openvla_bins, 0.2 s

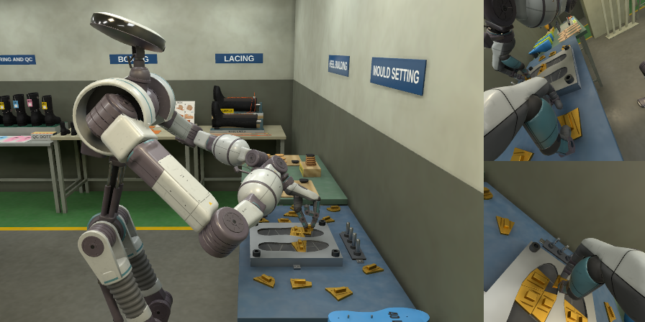R 258 240 1569, 10 99 6, 99 -9 -12, 0, tips 21 45 153, 24 72 155, 9 55 79. L 85 237 1790, 2 96 27, -28 -25 93, 26, tips 24 -26 134, 25 -90 135, 9 -55 93. Base. Camera 1547, -1 -97 -26

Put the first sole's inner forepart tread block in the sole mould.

128 131 130 128 129 128 0 128 128 128 128 128 128 128 128 128 126 129 131 128 130 128 56 128 128 128 128 128 128 128 128 128 128 128 128
